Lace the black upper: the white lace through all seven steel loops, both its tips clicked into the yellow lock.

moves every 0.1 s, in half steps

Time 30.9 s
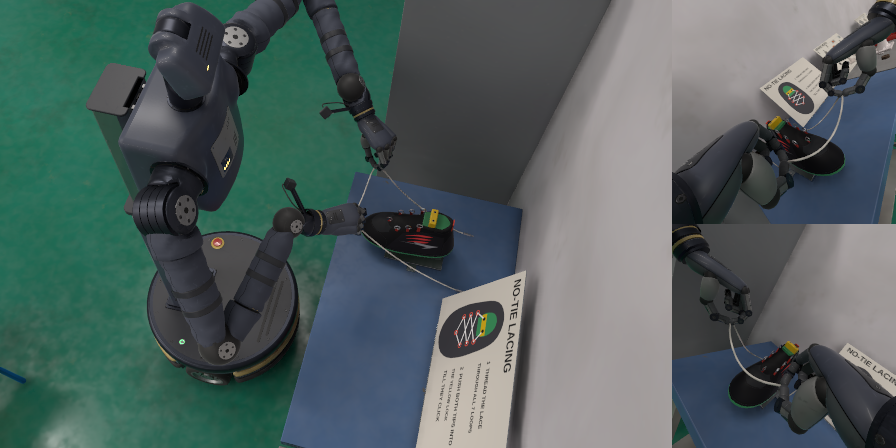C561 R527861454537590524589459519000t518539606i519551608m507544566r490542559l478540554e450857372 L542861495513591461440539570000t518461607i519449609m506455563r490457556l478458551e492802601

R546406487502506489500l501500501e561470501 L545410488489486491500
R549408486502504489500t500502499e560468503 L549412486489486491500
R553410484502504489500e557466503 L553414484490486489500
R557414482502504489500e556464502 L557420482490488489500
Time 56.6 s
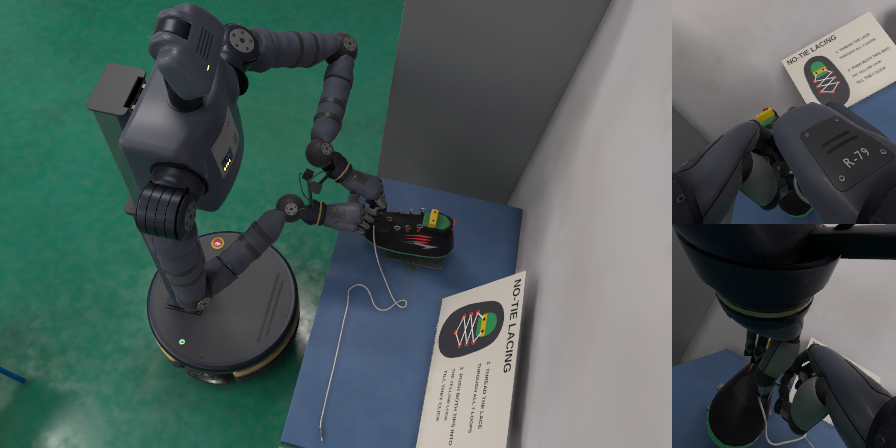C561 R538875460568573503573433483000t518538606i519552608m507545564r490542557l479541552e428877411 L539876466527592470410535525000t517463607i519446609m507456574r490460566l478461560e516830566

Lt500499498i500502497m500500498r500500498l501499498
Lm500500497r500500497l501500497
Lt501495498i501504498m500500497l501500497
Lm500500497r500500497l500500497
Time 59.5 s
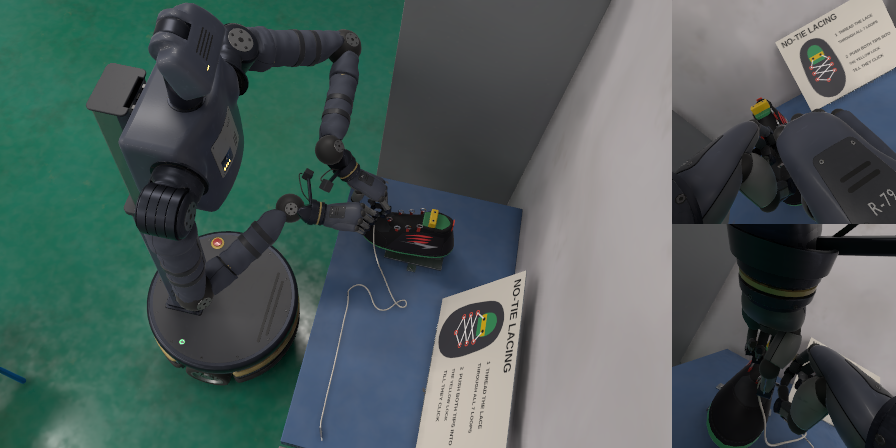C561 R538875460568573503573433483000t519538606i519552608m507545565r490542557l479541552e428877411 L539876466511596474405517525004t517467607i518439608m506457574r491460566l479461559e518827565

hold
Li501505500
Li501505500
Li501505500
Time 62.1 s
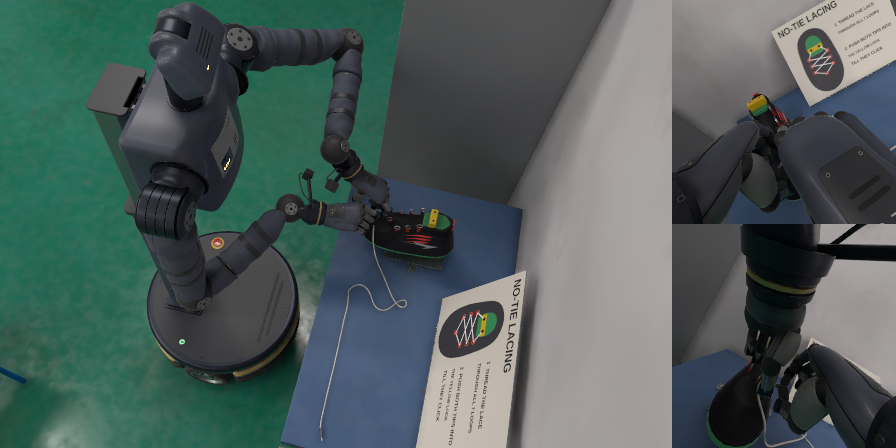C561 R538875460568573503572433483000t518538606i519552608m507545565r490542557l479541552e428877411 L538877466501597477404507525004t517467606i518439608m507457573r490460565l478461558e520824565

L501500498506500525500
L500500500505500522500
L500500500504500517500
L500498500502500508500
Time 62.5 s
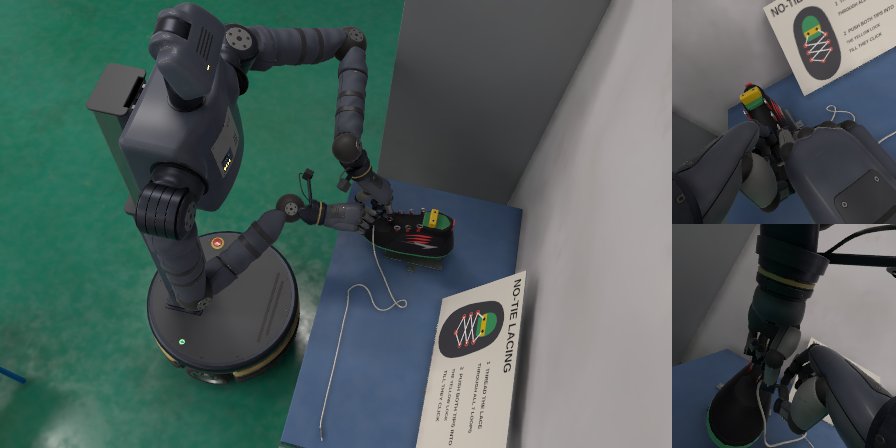C561 R538875460568573503573433483000t518538606i519552608m507545565r490542557l479541552e428877411 L538877466486597480404492525004t517467606i518439608m507457574r490460566l478461559e521822563

hold
L500500500
Lt500496500i500505500
hold
Li501505500
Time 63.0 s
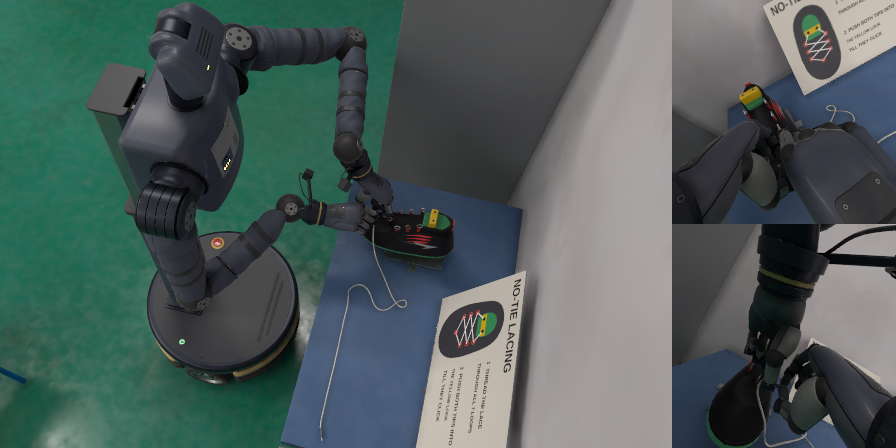C561 R538875460568573503573433483000t518538606i519552608m507545565r490542557l479541552e428877411 L538877466486597480404491525000t517463606i518443608m507457574r490460566l478461559e522821563

Lt500498500i501505500
Li501505500
Lt500498500i500501500
Lt500498500i500499499
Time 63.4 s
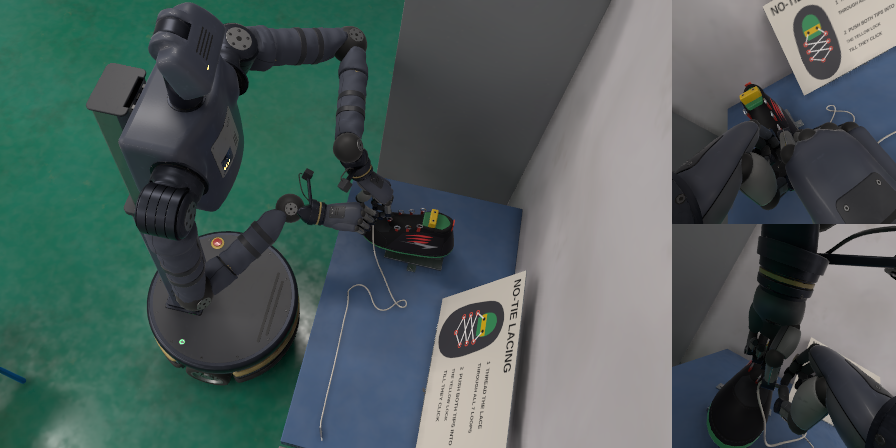C561 R538875460568573503573433483000t518538606i519552608m507545565r490542557l479541552e428877411 L538877466486597480404491525000t517462606i519445609m507457574r490460566l478461559e522821563

Lt500496500
Lt500501500i500502499
Lt500499499i500505498m500500499r500499499
Lt501497498i501508497m500500497r500500497l501499497
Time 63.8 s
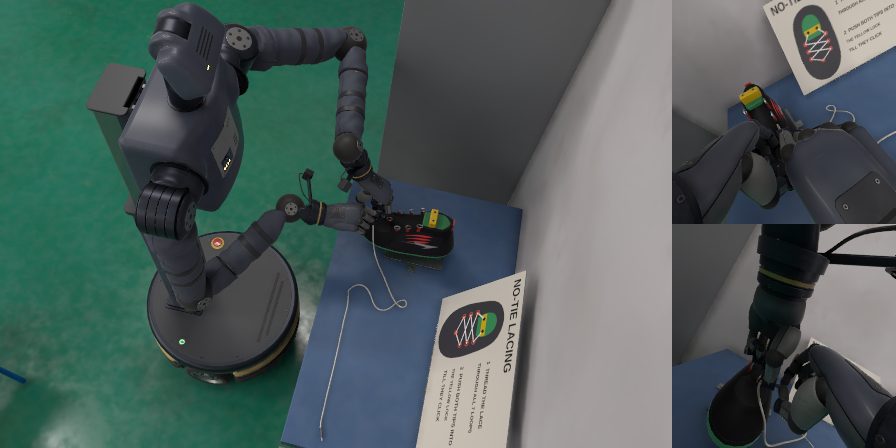C561 R538875460568573503573433483000t518538606i519552609m507545565r490542557l479541552e428877411 L538877466486597480404491525000t517461606i519445608m507457574r490460566l478461559e522821563

Lt501496498
Lm500500497r500500497
Lm500500497r500500497l501500498
Lm500500497l500500498
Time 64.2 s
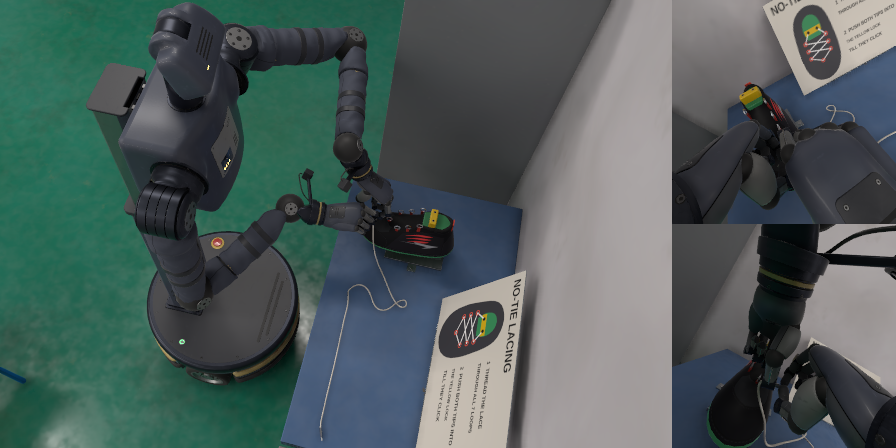C561 R538875460568573503573433483000t518538606i519552609m507545565r490542557l479541552e428877411 L538877466486597480404491525000t517461606i519446609m507457570r490460561l479460555e522821563

Lm500500497r500500497l500500498
hold
Rt500502499i501498499 Lm500500497r500499497l500499498
Rt500501500i500499500
Rt500499500i500501500 Lm500500497r500499498l500499498
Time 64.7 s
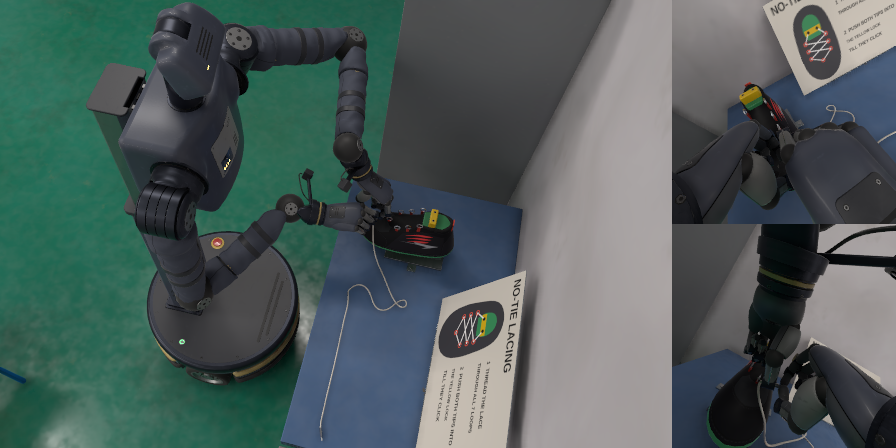C561 R538875460568573503573433483000t518538606i519552609m507545565r490542557l479541552e428877411 L538877466486597480404491525000t518461606i519446609m507457567r490460558l479460553e522821563

Rt500497500i499503500
Rt500495500i499505500 Lt500495497m500499498r499499499l500499499
Rt500494500i499509500m500500502r500499502l500499501
Ri499506499m500501503r500499504l500500503
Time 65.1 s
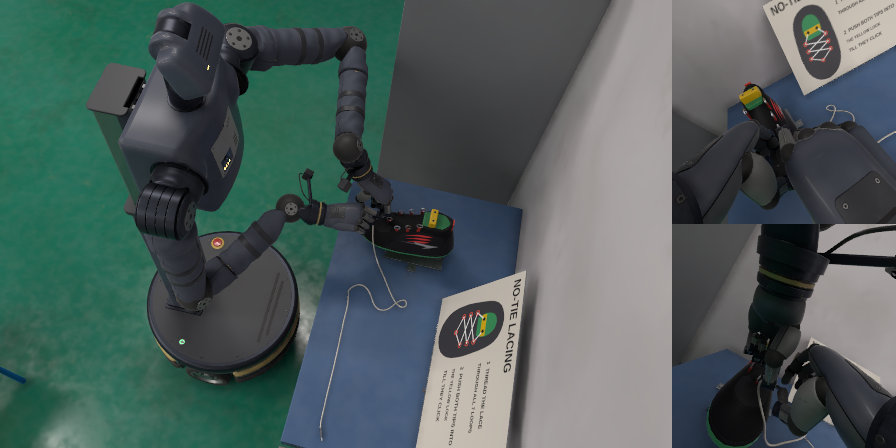C561 R538875460568573503572433483003t518533606i518557609m507545565r490542557l479541552e428877411 L538877466486597480404491525000t518461606i519446608m507456564r490458557l478458551e522821563

Rt499500500m500499506l500499503 Lm500499499r500499499
R498500496m500499507l500499503 L501500503
R498500489m500498505r500500502 L502500511
R497500479m500499503l500500502 L504500519499500497500
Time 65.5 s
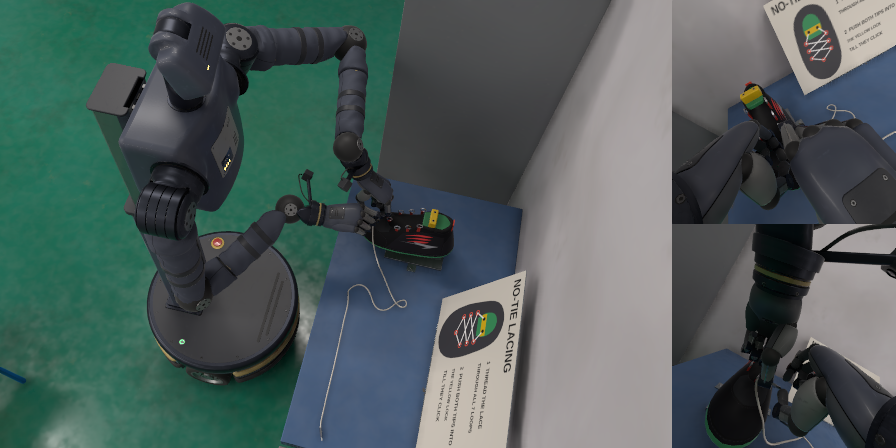C561 R538875459568573503572433483004t517533606i518561608m507544572r490541561l478540556e428877410 L538877467486597480404491525000t518461606i519446608m507455563r490458556l478458551e521821564

R497498472499498502500r500500502l500500502 L506500528498500492500
R498496466499494502500m500500501r500500502 L507500530498500485500
R503494462498490503500l500500502 L508500529494500475500
R508494462497488505500r500500502 L507500526492502469500e473508535
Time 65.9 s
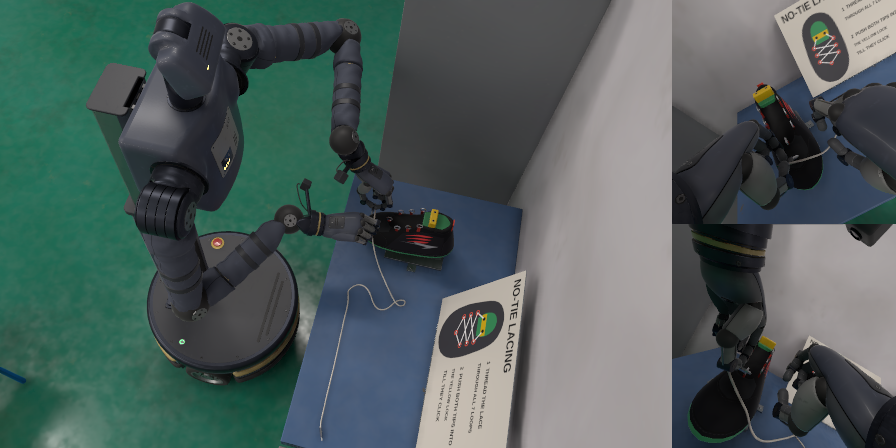C561 R538875452567574505574434487004t517533606i518561608m507543574r490541564l478540558e427876402 L540877473498598478403503525000t517461606i519446608m507455563r490458556l478458551e517822571

R508494465497488505500t500500501l501500501 L508500524493502467500e472510532
R508494465498488506500 L508502524493500467500e470516528
R509494463497488508500r500499501l501499501 L508502521491500466500e468520527
R514496466497488512500 L507502519492500469500e472518522
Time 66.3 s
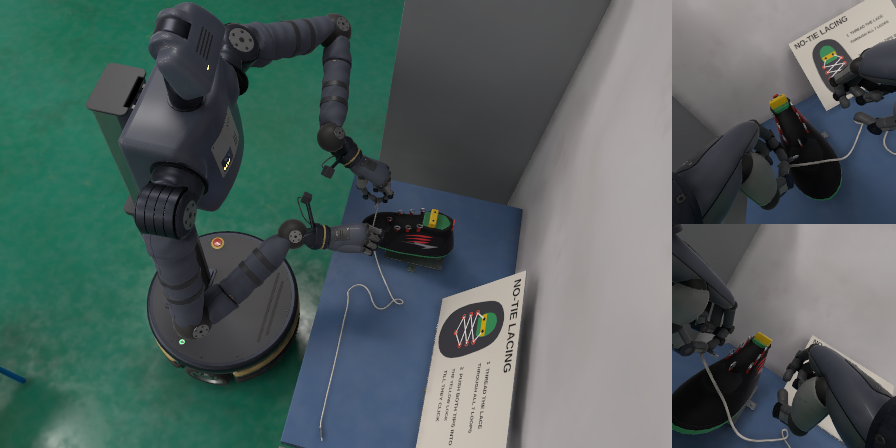C561 R539873444562578509578438495004t517533607i518561608m507543574r490541565l479540559e431871389 L543877478522593472408529525000t517461606i519446608m507455563r490458556l478458551e511825578

R518498471499488521500 L510504514494500475500
R521500475499488528500 L513506509496500481500
R524500477497488534500 L516508505496500483500
R526502478498488537500 L517508504496500483500
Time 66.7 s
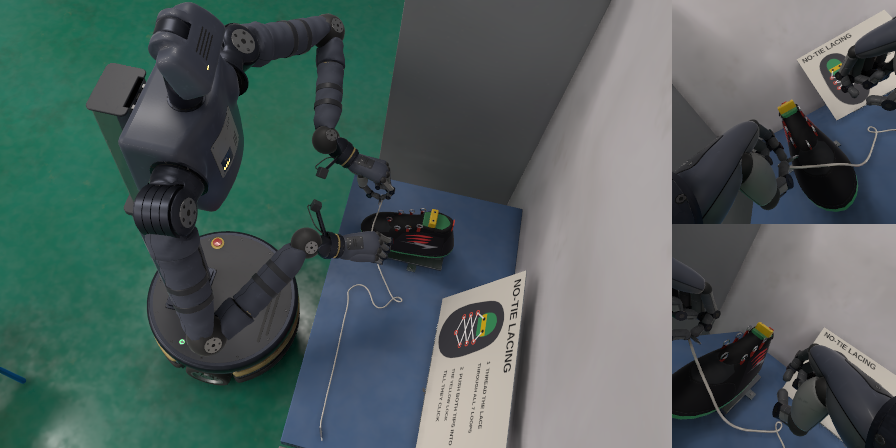C561 R543874439545588513589454503004t517533607i518561608m507543574r490540566l479539560e442864378 L546878480536588468414544524000t517461606i519446608m507455563r490458556l478458551e507828580

R523502482498488537500 L517508504496500483500
R524502485498490537500 L514508500498500485500
R526502493496494536500 L513506494498498485500
R526504500496498536500 L514508490500496486500
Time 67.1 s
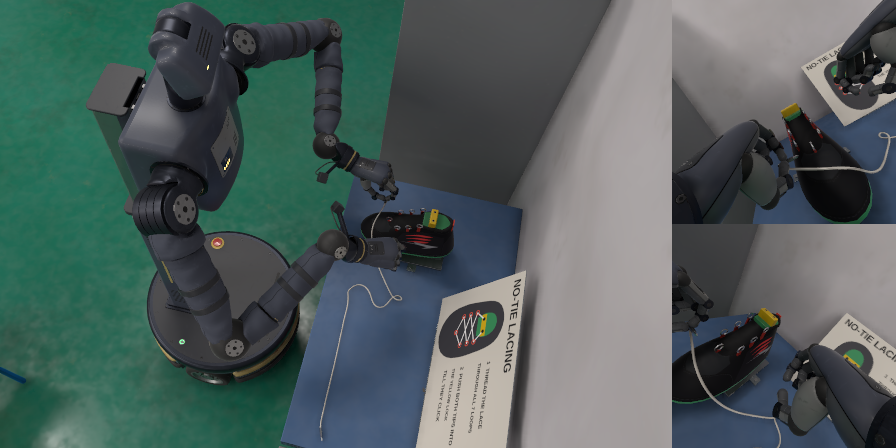C561 R548875435519597514597480510004t517533607i518561608m507543574r490540566l479539560e457856374 L550880480546582467419555523000t517461606i519446608m507455563r490458556l478458551e506831579

R524506503496500536500 L516510486500496486500
R524504503497500534500 L512508484500498488500
R519504503496500528500 L510506485500498488500
R515504502496500521500 L506506487501498491500
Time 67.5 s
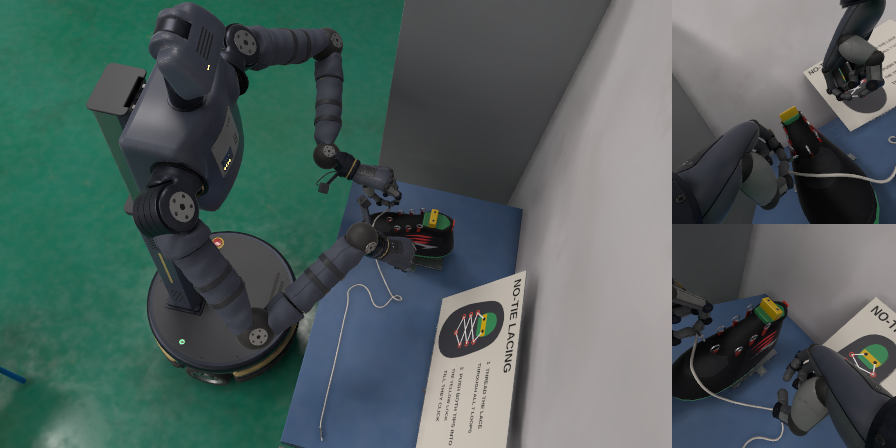C561 R552876436494599512599505510004t517533607i518561608m507543574r490540566l479539560e470851379 L553881477555577468425562521000t517461606i519446608m507455563r490458556l478458551e506836575

R508502503500500512500 L502504489500498496500
R502500501500500504500 L501502491
L498500492
hold
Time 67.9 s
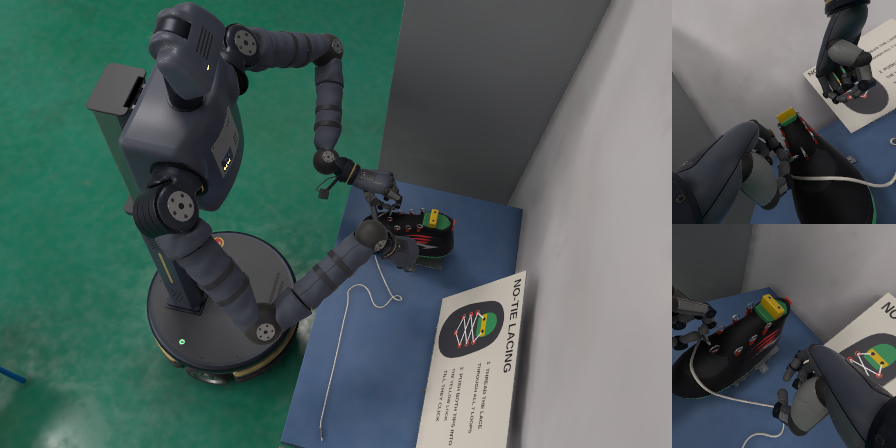C561 R552876436488599511599511510004t517533607i518561608m507543574r490540566l479539560e473849380 L554882475557576468426564520000t517461606i519446608m507455563r490458556l478458551e507838573

R500500500
L500500500
hold
hold
R496500507500504496500e496502495 L499500497
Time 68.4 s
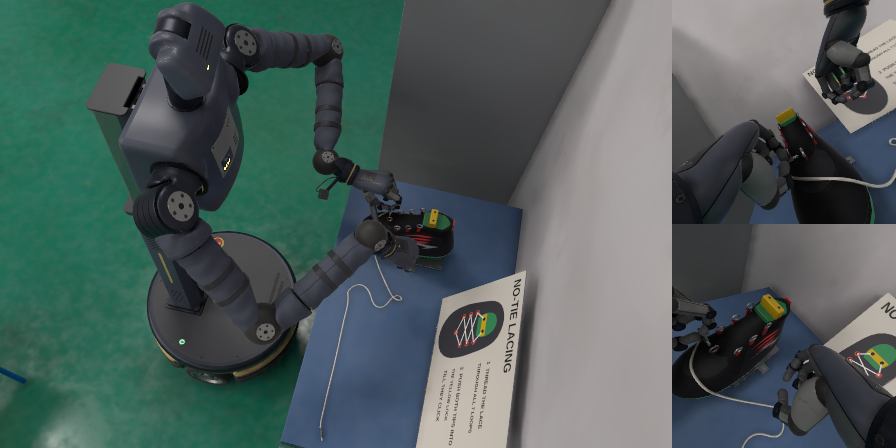C561 R553876436489599511599510510004t517533607i518561608m507543574r490540566l479539560e473849380 L554882474556576468426564520000t517461606i519446608m507455563r490458556l478458551e507838572

R493498515500510488500 Le507496497
R489498524500516481500 L499500497
R486496534502522475500 L499500494
R482498536503524473500 L497500493
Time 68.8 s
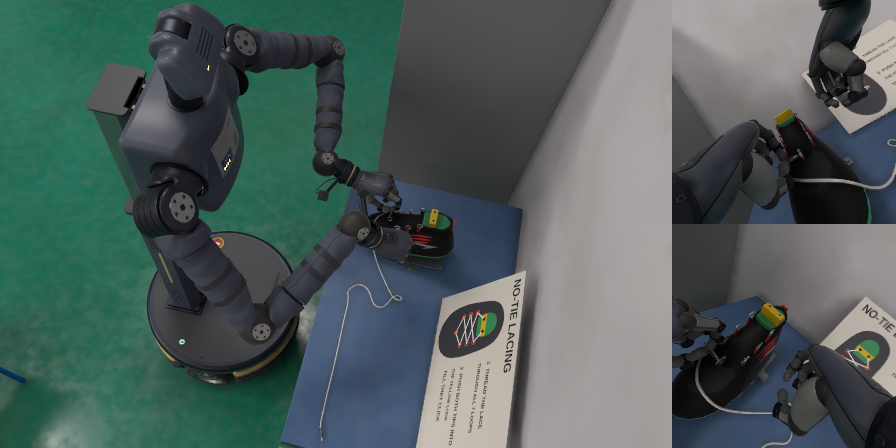C561 R551876442506599512600495496004t517533607i518561608m507543574r490540566l479539560e469853382 L553882473557576468426564520000t517461606i519446608m507455563r490458556l478458551e508838571

R482498536502524475500 L499498494501498498500
R485498538502522475500 L499500494
R489500540502520478500 L498500492
R494504543500514486500 L498500489
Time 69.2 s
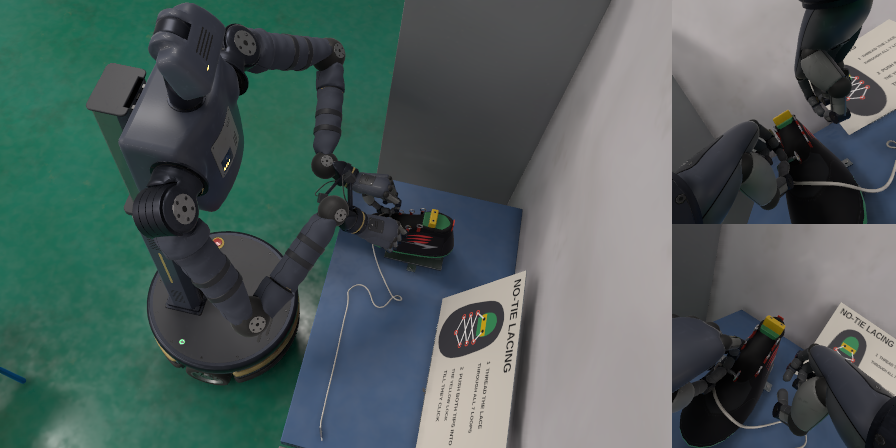C561 R549876451524596511596478481004t517533607i518561608m507543574r490540566l479539560e465861389 L553882472557576469426564520000t517461606i519446608m507455563r490458556l478458551e508839570

R503506544500506493500 L497500486
R505508537 L498502489
R504506527 L499502490
R502504515
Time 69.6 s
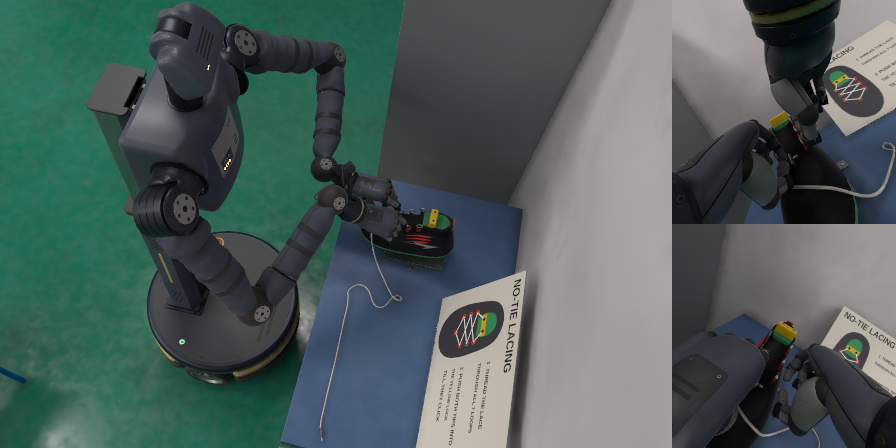C561 R550877458526596510595476479004t517533607i518561608m507543574r490540566l479539560e466863396 L553882469557576469426564520000t517461606i519446609m507455563r490458556l478458551e509840568

hold
hold
hold
R498504506
R499510516 L499500497
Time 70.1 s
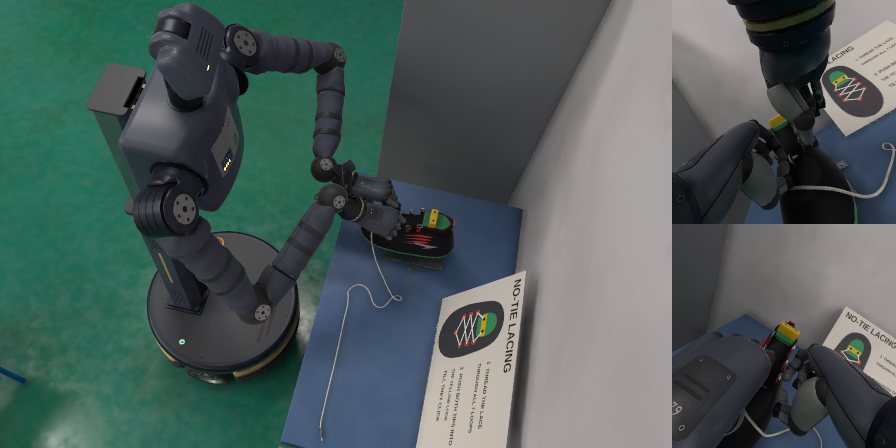C561 R550878459526596511595476480004t517533607i518561608m507543574r490540566l479539560e466863397 L553882469557576469426564520000t517461606i519446609m507455563r490458556l478458551e509840568

R500514522
R503514518e504500512
R505514515e506500509
R505514510e504500509
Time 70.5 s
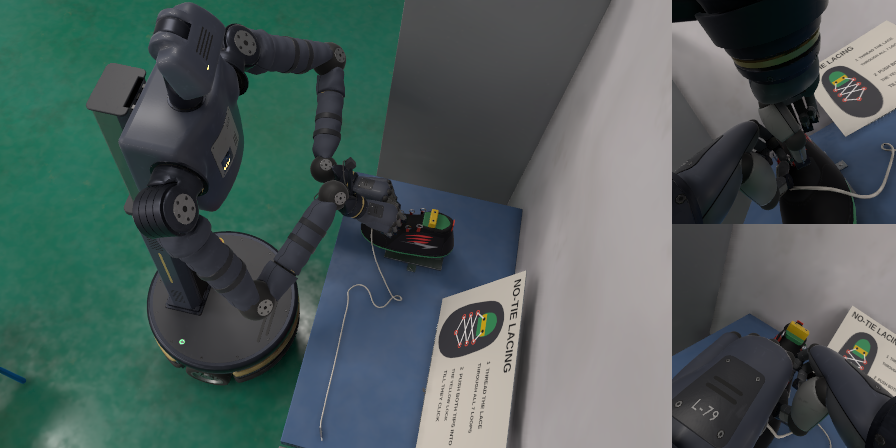C561 R550881463526596510595476479004t517533607i518561608m507543574r490540566l479539560e467863400 L553882469557576469426564520000t517461606i519446609m507455563r490458556l478458551e509840567

R505512508e500502507
R502510504e499500502
hold
hold
Rt500504500i500496500
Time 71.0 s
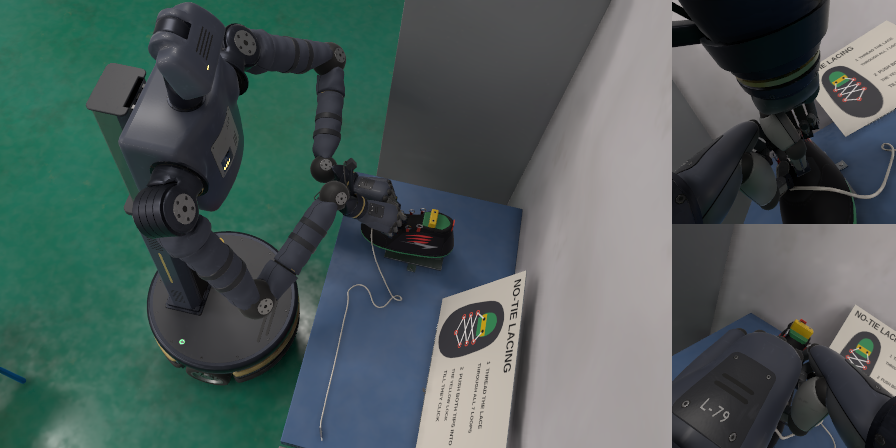C561 R551883464526596510595476479004t517533607i518561608m507543574r490540566l479539560e467864401 L553882469557576469426564520000t517461606i519446609m507455563r490458556l478458551e509840567

Ri500495500
hold
Rt500502500i501495500
Ri501495500
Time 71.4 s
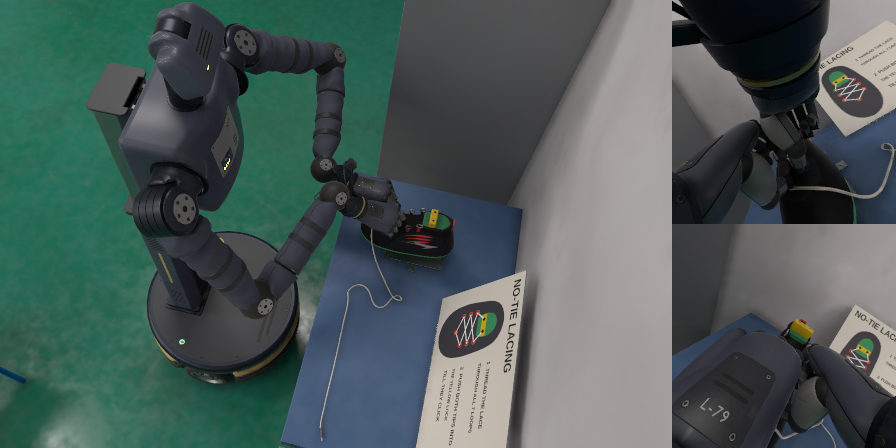C561 R551883464526596511595476479000t517537607i519556608m507543574r490540566l479539560e467864401 L553882469557576469426564520000t517461606i519446609m507455563r490458556l478458551e509840567

Rt500502500i501495500
Rt500504500
Rt500501499i500499499
Rt500503497i500497497m500500499r500500498l500500498
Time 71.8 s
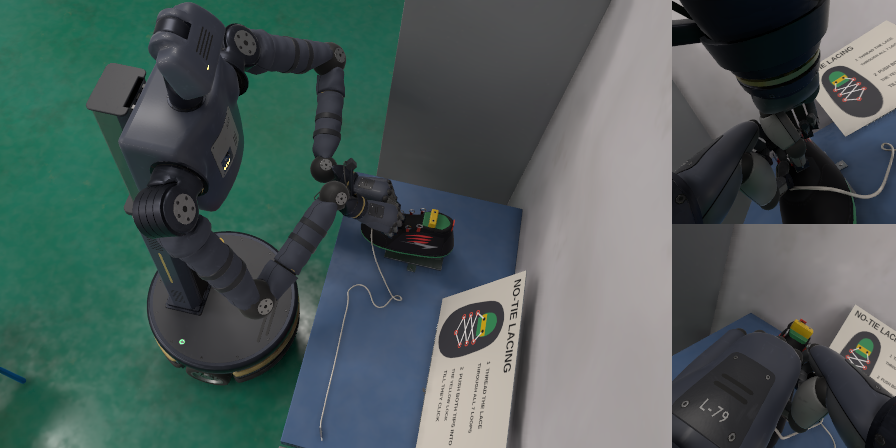C561 R551883464526596511595476479000t517539607i519553609m507543574r490540566l479539560e467864401 L553882469557576469426564520000t517461606i519446609m507455563r490458556l478458551e509840567

Rt501502497i501496497m500500497r500500497
Rt501504497i501495497l500500497
Rt501505498m500500497r500500497
R500500500i501494497m500500497r500500497l501501497
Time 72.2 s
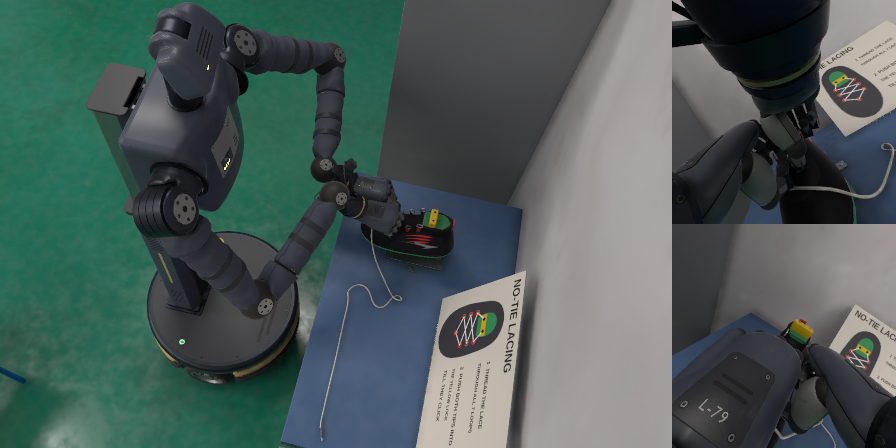C561 R551883464526596511595476479000t518538606i519552608m507543570r491540562l479539557e467864401 L553882469557576469426564520000t517461606i519446609m507455563r490458556l478458551e509840567

Rm500500497
Rm500500497r500500497l501501498
Rt501507496i501493496m500500497l500500498 Lr500499500
Rt501508495i501492495m500500497r499500497l500500498 Lt501497498i501503497m500501502r500500502l501501501
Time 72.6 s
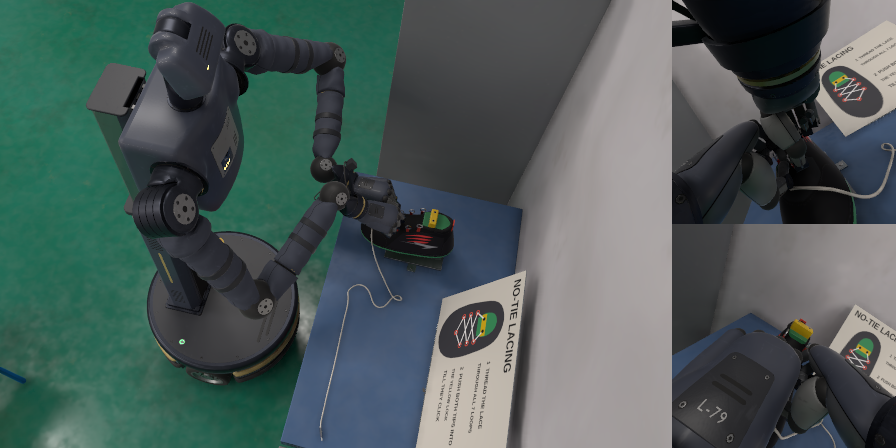C561 R551883464526596510595476479000t518538606i520552608m507544567r491540559l479540554e467863401 L553882469557576469426564520000t517461606i519446608m507455563r490457556l478458551e509840567

Rt501509495m500500497r499501498l500500498 Lt501502500i500497499m500501506r500501504l501502505
Rl500501498 Lt500505501i499493500m499501510r500501506
Ri500491495m500501498r500501499 Lt500506501i499493500m499501509r500501504
Lt500506501m500502504
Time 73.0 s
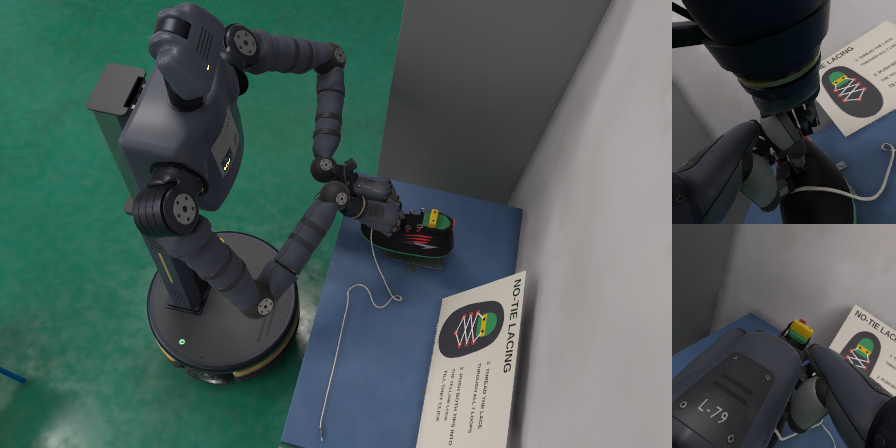C561 R551883464526596510595476479000t518539607i521552608m507544564r490541557l479541552e467863401 L553882469557576469426564520002t517465606i518440608m506457573r490459562l479460556e509840567

Rr500501499l500501499 L500500500m500500502r500500502l500500502
Lt501504501r500500502
Lr500500502
R499500502498500499500m500501499r500502499 L496498502497500501500r500500502l500500502
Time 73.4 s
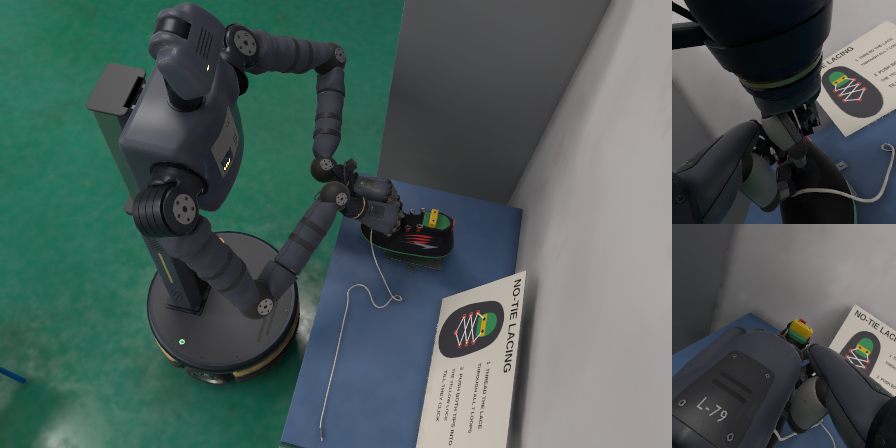C561 R551883463526596510595476479000t518538607i522552608m507545563r490542556l478542551e467863401 L553882469557576469426564520005t518468606i518439608m506457574r490459564l479460558e509840567

R499500502497500498500 L493496503493502500500
R499496502488500497500 L493494503483502501500t500501500r500501501
R498494499476498497500 L493492500471500501500t500499500r500501501l500501501
R498492496468496494500 L491492499467500500500t500498500e484510511
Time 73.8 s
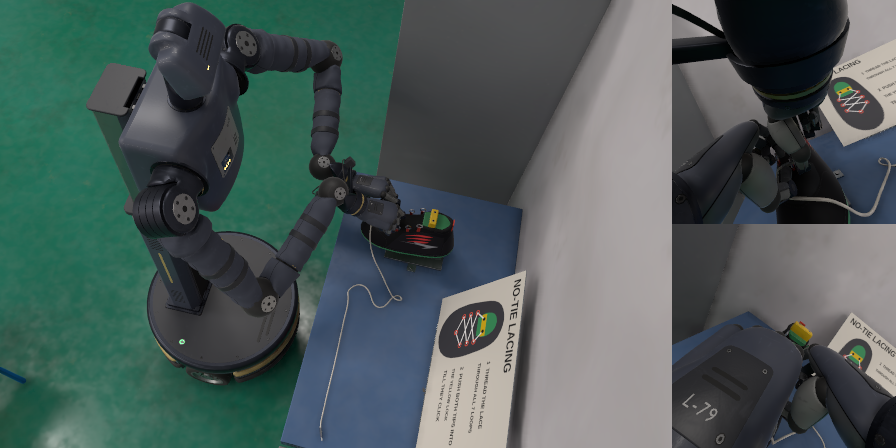C561 R551882463529596499594472484000t518538607i522552609m507546563r490543556l478542551e469863402 L551880469556571457425566510006t518469607i518439608m506457574r490460566l478461560e506841570

R497490493465496495500 L491494499465500499500e486510508
R496490491464496494500 L492496497462498500500
R496490491465496495500 L492496495464498501500
R494490487472498496500i499491493 L491496487469500500500
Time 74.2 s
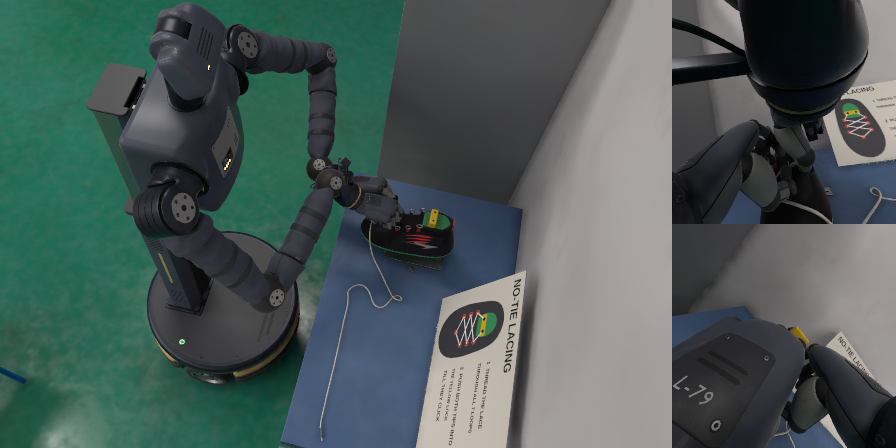C561 R551880461532592477594466493000t518539607i522552609m507546563r490543556l478542551e473860404 L549879468556559442425566494005t518468607i518439608m506457574r490460566l478461560e503844571

R494490484479498496500 L494494484477500499500
R493488477 L498492477
R497486472497500498500 L498492470
R496488469e499492471 L499492468e513508473
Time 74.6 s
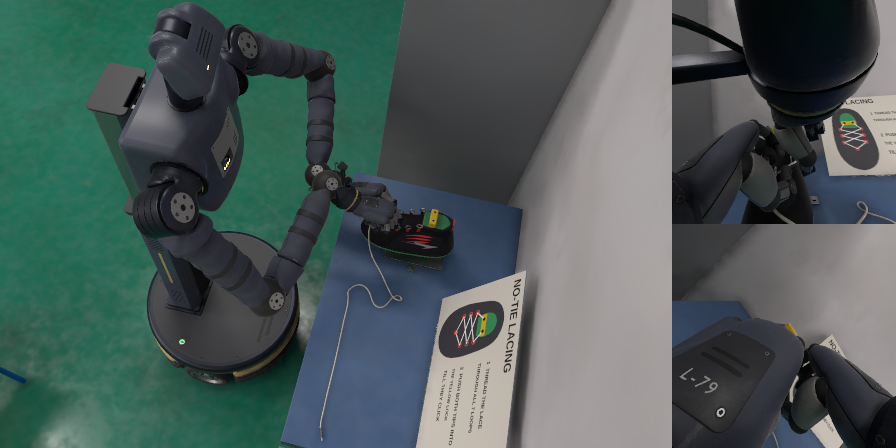C561 R549877455534588468593463497000t517539606i519552608m507546562r490543556l478542551e473859401 L548877462556553436425565487005t518468607i518439608m506457574r490460566l478461560e502848568

R495488471 L499492468e514506471
R495488471 L499492468500500500500
R494488472 L499492468
R494490475 L501494472
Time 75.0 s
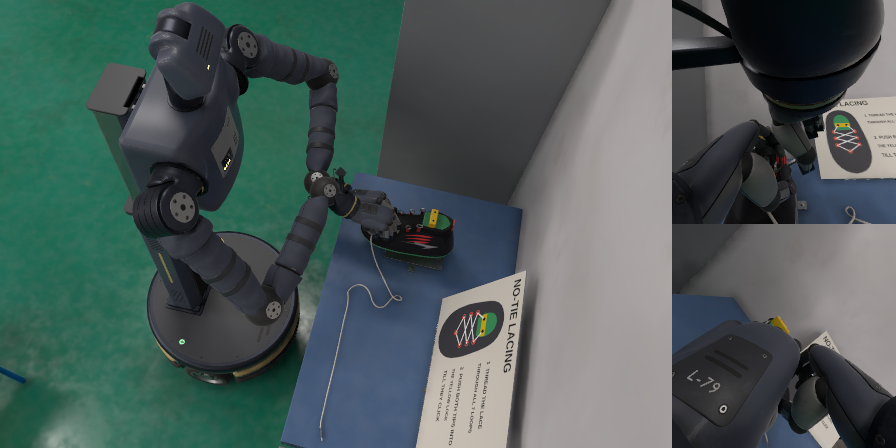C561 R548875449534588468593463497000t517539606i519552608m507546562r490543556l478542551e472858394 L548876456556553436425565487005t518468607i518439608m506457574r490460566l478461560e504850562

R496492483t503508496 L504498479
R498496492 L505502484
L505504492
L504504498
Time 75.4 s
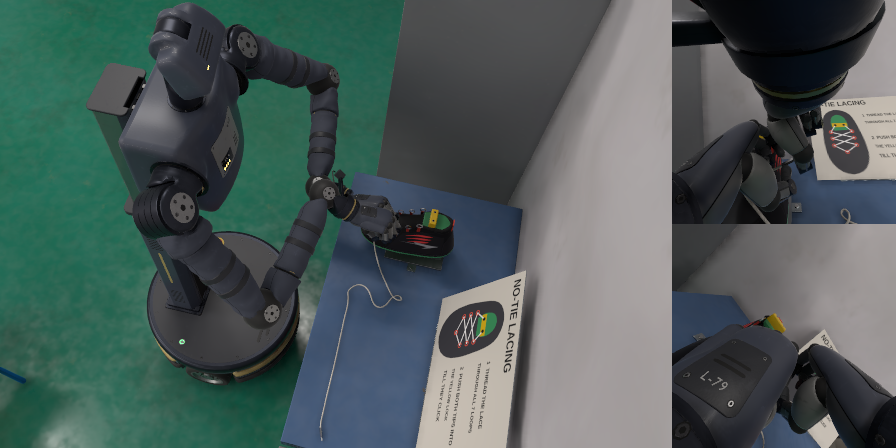C561 R548874447534588468593463497000t517539606i519552608m507546562r490543556l478542551e471858392 L549876452556553436425565487005t518468607i518439608m506457574r490460566l478461560e505851558

hold
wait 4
Lt499497499i500504500
Lt499496499i500505500
Li501505500
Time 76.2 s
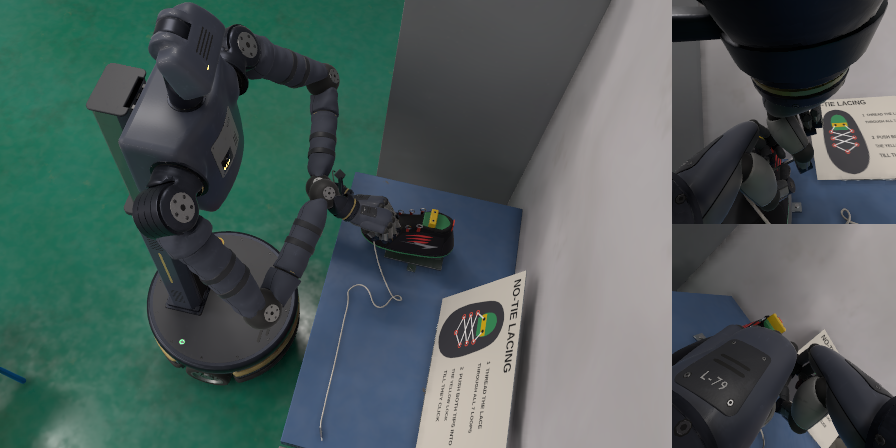C561 R548874447534588468593463497000t517539606i519552608m507546562r490543556l478542551e471858393 L549876452556553436425565487000t517465606i518442608m506457574r490460566l478461560e505851558

Lt500497500i501505500
Li500505500
Li500505499
Lt500498500
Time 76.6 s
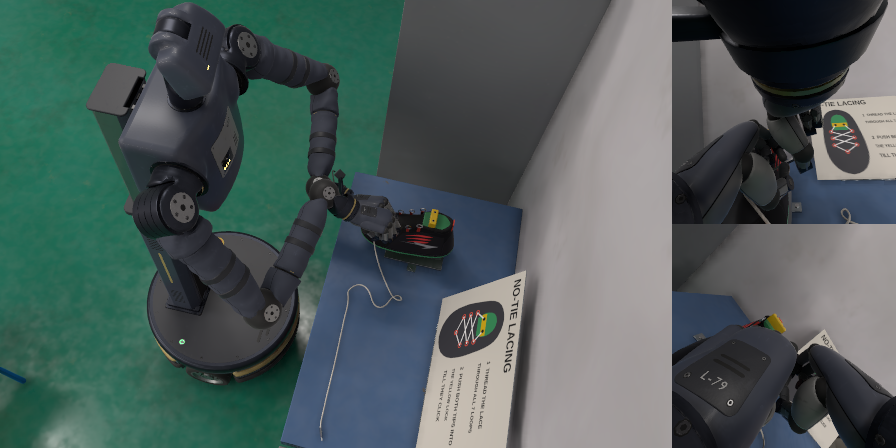C561 R548874447534588468593463497000t517539606i519552608m507546562r490543556l478542551e471858393 L549876452556553436425565487000t517463606i519447608m506457574r490460566l478461560e505851558

Lt500501499i500501499
Lt501499498i501503498m500500499r500500499l501500498
Lt501496497i501505497m500500497r500500497
Lm500500497l501499497
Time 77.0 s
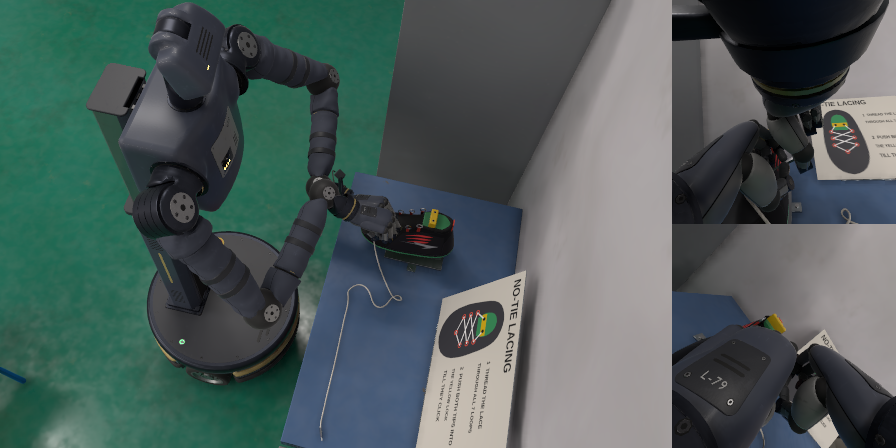C561 R548874447534588468593463497000t517539606i519552608m507546562r490543556l478542551e471858393 L549876452556553436425565487000t518463605i519447608m506457572r490460564l479461558e505851558

Li501505497m500500497r500500497
Lm500500497r500500497l501500497
Lt500495498m500500497r500500497l501500498
Lm500500497r500500497l500500498
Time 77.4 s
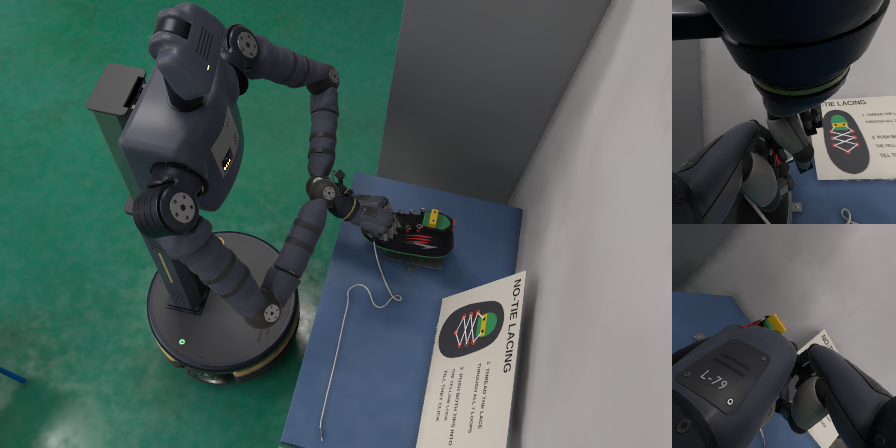C561 R548874447534588468593463497000t517539606i519552608m507546562r490543556l478542551e471858393 L550876452556553436425565487000t518463606i519447608m506457569r490460561l479461556e505851558

Rt502506497i502493495 Lm500500497r500500497l500500498
Rt501502499i501498498
R500500500500498500500t500499500i499501500 Lm500500497r500499497l500499498
Rt499498500i497502500
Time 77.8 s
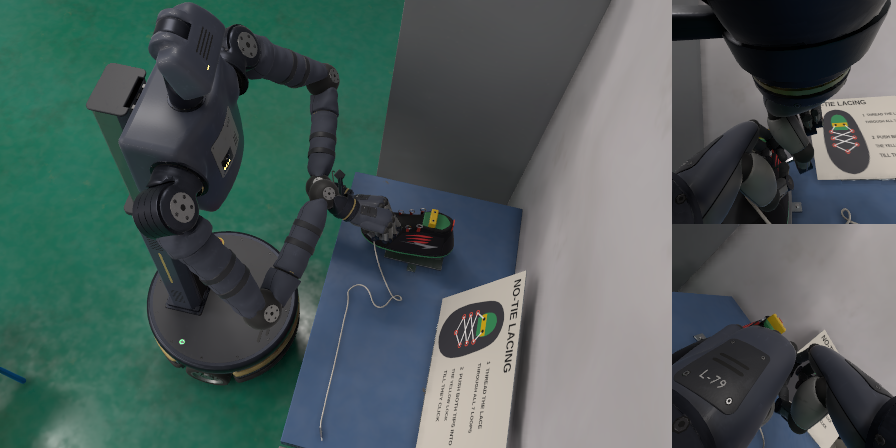C561 R548874447534588469593463498000t518538607i520552608m507546562r490543556l478542551e471858392 L549876452556553436425565487000t517463605i519447608m506457565r490459558l479460553e505851558

R500500500t499496500i498504500
Rt500495500i499505500 Lt501496498i501506497m500499499r499499499l500499499
Rt500495500i499507500m500499505r500498504l500498504
Rt500498500m500499506r500499503l500499503
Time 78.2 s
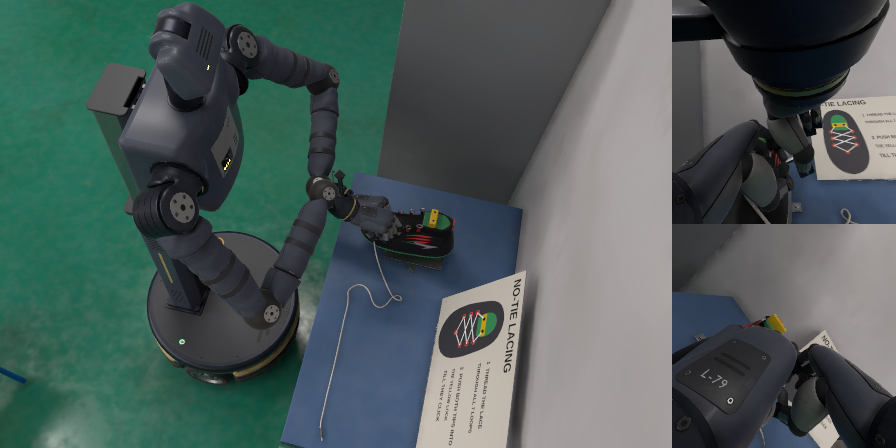C561 R548874447534588469593463498004t517533606i518559608m507545565r490542558l478541553e471858392 L549876452556553436425565487000t517463606i520448608m506456563r490458556l478459552e505851558

Ri500503500m500500506r500498507l501498506 Lm500499499r500498499l500499499
Rm499500506r500499504
Rm499499505r500500504l500500503
R499496494m500499504r500500502l500500502
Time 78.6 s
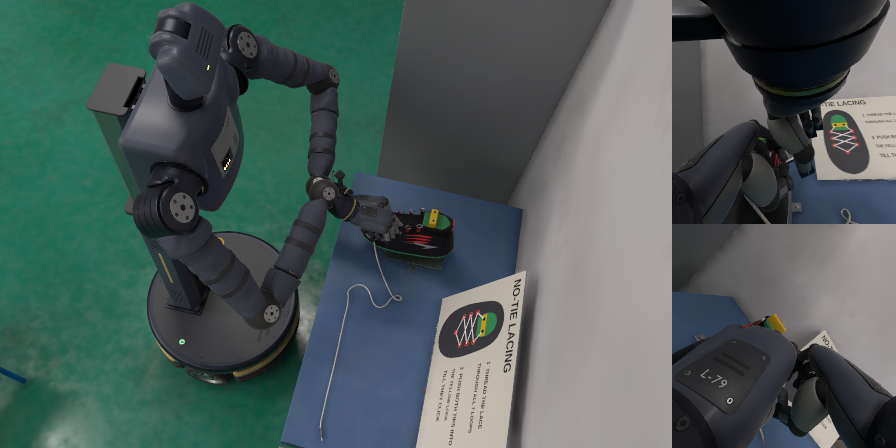C561 R548874447534588469593463498005t517533606i518561608m506544572r490541563l479539557e471858392 L549876452556553436425565487000t517463606i520448608m506455563r490457556l478458551e505851558

R497494486m500500502r500500502l500500502
R494492475503502499500 L498498499498500499500
R493490467508502498500m500500501r500499502 L499494497
R489492462519502496500 L499490497496500500500
